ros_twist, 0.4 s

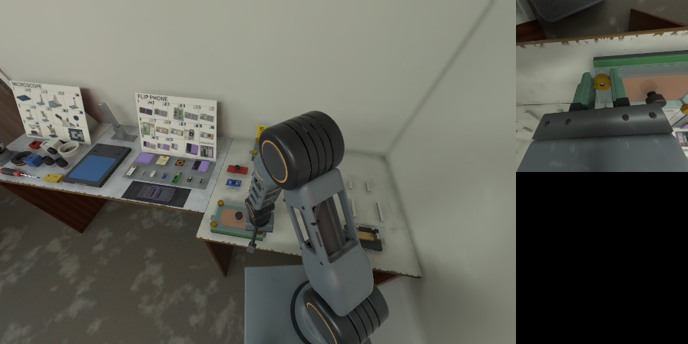R 327 147 862, -1 0 -100, 11 99 0, 26. Base. Camera 17 164 1583, 64 -2 -77, -4 -100 0

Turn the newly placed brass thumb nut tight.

twist: {linear: {x: 0.000, y: 0.001, z: -0.001}, angular: {x: -0.02, y: -0.01, z: -2.23}}
gripper: {position: 0.020}
cmd_vel: {linear: {x: 0.000, y: 0.000}, angular: {z: 0.000}}
